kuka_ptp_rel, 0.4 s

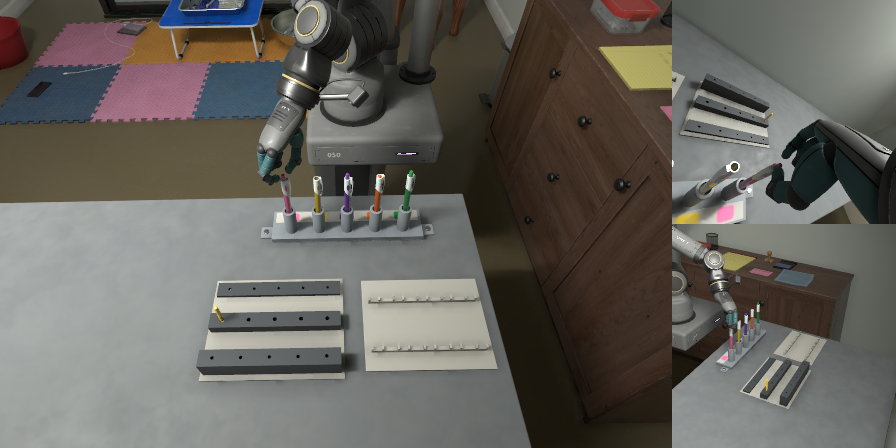R joints -46 -33 -50 141 -76 47 82, 385 -121 145, 8 -6 -99, 77 -63 10, 7, tips 14 25 91, 15 54 92, 5 36 61. Torso joints 527. Base. Camera 839 -30 602, -62 -1 -79, 0 100 -2

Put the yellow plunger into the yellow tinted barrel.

PTP_REL {A1 -5.87, A2 7.11, A3 -6.60, A4 -9.14, A5 4.61, A6 -0.87, A7 -2.25}
GRIP(7.1)
SET_thumb({thumb_x -0.1, thumb_y 0.5, thumb_z -1.0})
SET_middle({middle_x 0.0, middle_y -0.4, middle_z 1.0})
